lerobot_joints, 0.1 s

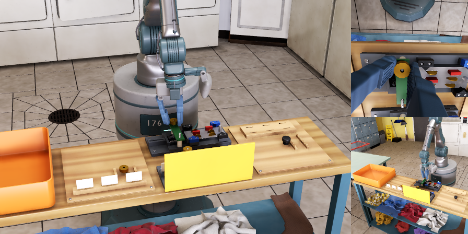R joints -4 14 132 7 34 6, 414 43 868, 1 6 -100, 12 99 7, 25. Torso joints 93. Base. Camera 1927 -116 1725, -87 9 -48, 10 99 0
{"j1.pos": -4.1, "j2.pos": 13.9, "j3.pos": 131.7, "j4.pos": 6.6, "j5.pos": 33.7, "j6.pos": 5.6, "grip.pos": 28, "t1.pos": 92.6, "forward.pos": 0.0, "left.pos": 0.0, "turn_left.pos": 0.0}

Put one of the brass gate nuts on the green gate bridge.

{"j1.pos": -4.3, "j2.pos": 13.5, "j3.pos": 132.2, "j4.pos": 5.3, "j5.pos": 31.7, "j6.pos": 34.8, "grip.pos": 1, "t1.pos": 92.6, "forward.pos": -0.1, "left.pos": 0.2, "turn_left.pos": 0.0}
